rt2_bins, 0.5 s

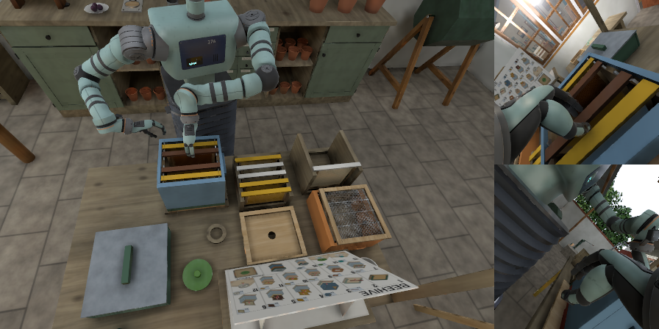R 223 -262 167, 8 47 -88, 15 87 48, 30, tips 12 17 105, 18 60 105, 4 60 106. L 414 -172 236, 1 1 -100, -96 27 -1, 22, tips 13 -22 105, 17 -57 105, 4 -57 105. Base. Camera 995 -264 985, -49 29 -82, 41 91 8

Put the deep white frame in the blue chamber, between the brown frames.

0 128 128 128 128 128 128 158 128 128 128 128 128 128 128 128 128 149 173 151 128 128 128 175 128 129 128 128 128 128 128 128 128 128 128 128
